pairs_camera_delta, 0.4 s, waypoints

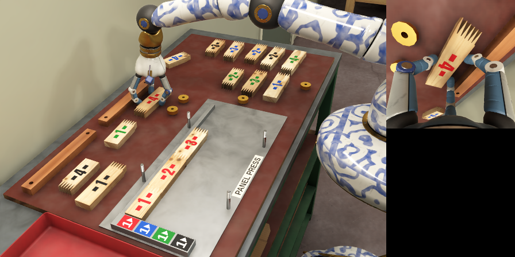R -127 -93 1325, -5 79 62, -88 -33 34, 58, tips 0 -37 147, 32 19 147, -32 19 147. Base. Camera 722, -3 -81 -58

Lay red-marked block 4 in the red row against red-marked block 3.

position x=+0 y=-3 z=-2 grip=-19 thumb thumb_x=+0 thumb_y=+6 thumb_z=-2 index index_x=-7 index_y=-4 index_z=-2 middle middle_x=+7 middle_y=-4 middle_z=-2
